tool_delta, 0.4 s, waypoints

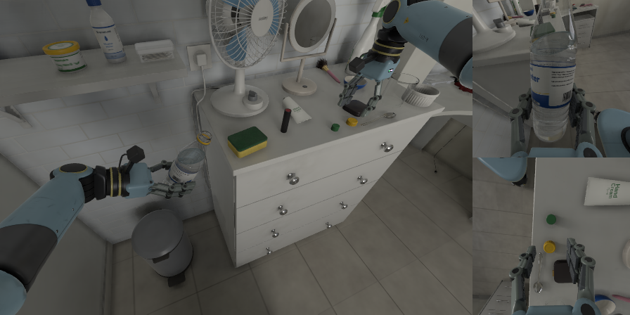R 347 323 513, -7 100 -3, -51 -1 86, 56. L -130 412 327, 81 41 41, 36 20 -91, 55. Head -21 46. Camera 1334, 0 72 69, 100 0 0

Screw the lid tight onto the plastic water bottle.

R483497513502492498500 L488507501500495502491
